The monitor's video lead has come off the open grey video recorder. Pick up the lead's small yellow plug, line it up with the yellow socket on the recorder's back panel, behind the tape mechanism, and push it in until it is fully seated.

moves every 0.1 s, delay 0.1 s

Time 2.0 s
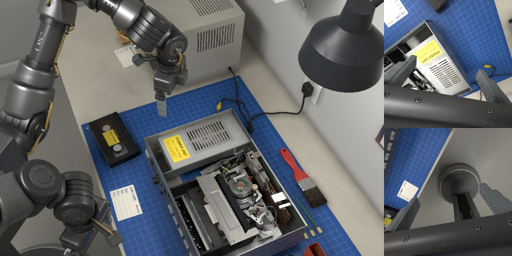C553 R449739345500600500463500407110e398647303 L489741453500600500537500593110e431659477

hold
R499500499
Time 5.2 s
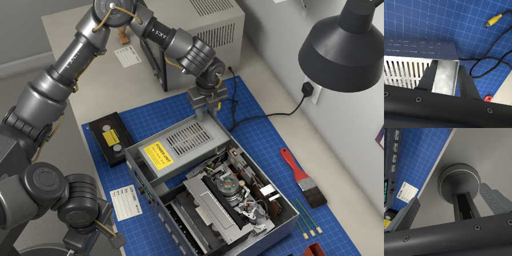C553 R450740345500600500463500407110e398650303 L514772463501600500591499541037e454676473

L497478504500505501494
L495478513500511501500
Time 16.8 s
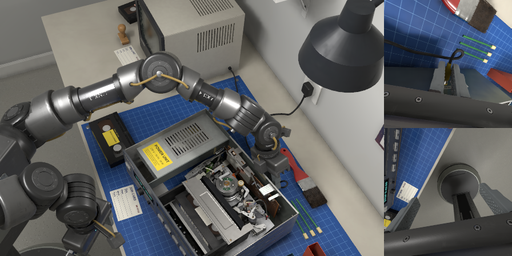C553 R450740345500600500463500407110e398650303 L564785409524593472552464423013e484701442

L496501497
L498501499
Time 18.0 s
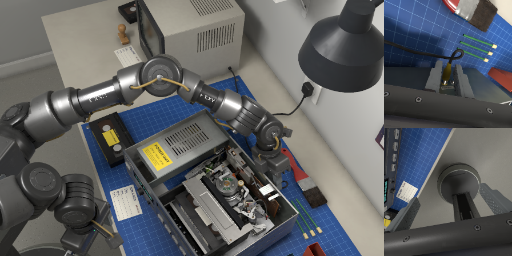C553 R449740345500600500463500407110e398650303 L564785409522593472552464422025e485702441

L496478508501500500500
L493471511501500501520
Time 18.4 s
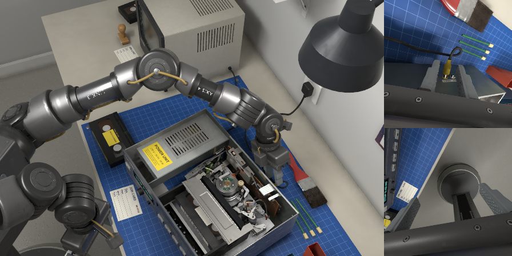C553 R449740345500600500463500407110e398650303 L562777412521594472552465422044e481695443

L490463516503500502500
L492472513503500502500
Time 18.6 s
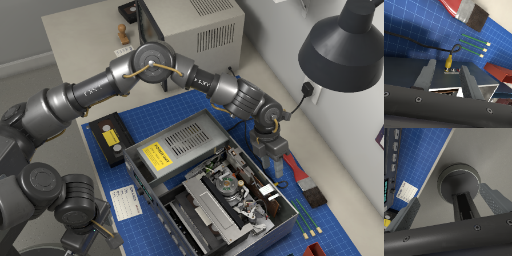C553 R449740345500600500463500407110e398650303 L560771415521594474552467421045e480692444

L496485507
hold
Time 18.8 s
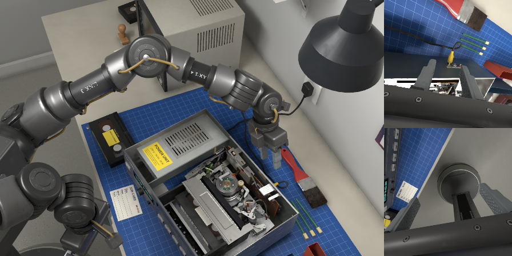C553 R449740345500600500463500407110e398650303 L559765418520595475552469421045e478688444

hold
L500500500
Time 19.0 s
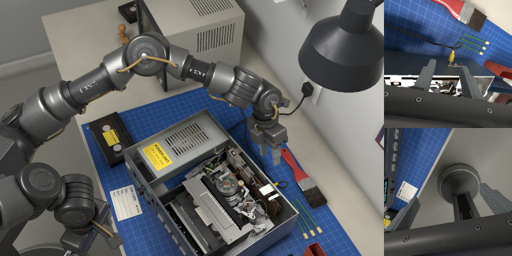C553 R449740345500600500463500407110e398650303 L558763418519595476553469421045e478687443

hold
hold
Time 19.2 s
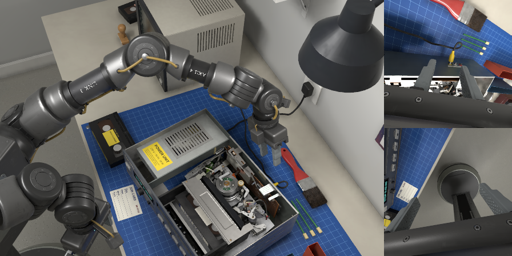C553 R449740345500600500463500407110e398650303 L558764418519595476553470421045e478687443

hold
hold
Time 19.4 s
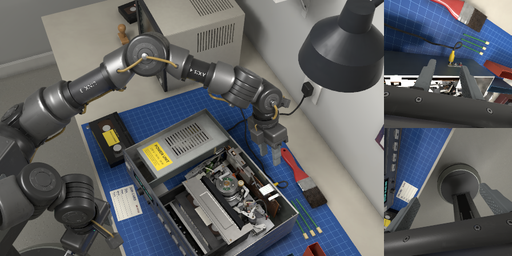C553 R449740345500600500463500407110e398650303 L558763418519595476553470421045e478687443

hold
hold
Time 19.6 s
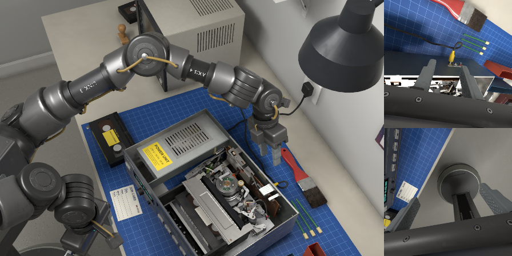C553 R449740345500600500463500407110e398650303 L558763418519595476553470421045e478687443

hold
hold
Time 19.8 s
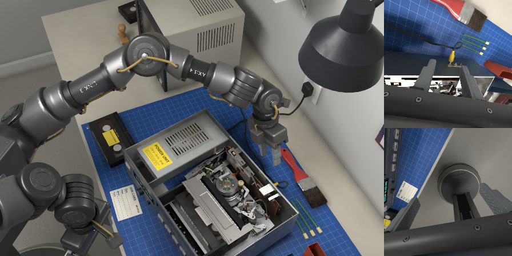C553 R449740345500600500463500407110e398650303 L558763418519595476553470421045e478687443

done
